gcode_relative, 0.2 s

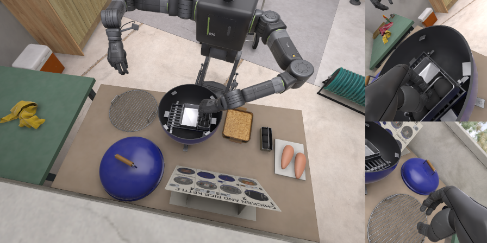R 495 -371 301, -1 0 -100, 93 38 -1, 21, tips 15 29 124, 24 64 125, 6 65 126, -10 40 66, -21 39 59. L 514 80 164, 3 0 -100, 0 100 0, 0, tips 14 -48 122, 21 -52 126, 4 -50 124, -13 -46 121, -28 -49 110. Base. Camera 979 159 973, -41 -20 -89, -37 93 -3

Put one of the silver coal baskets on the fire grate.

T2 G91 G1 X-1.1 Y-0.9 Z-10.4
T2 M100 (ring) 0.9 -0.4 0.2
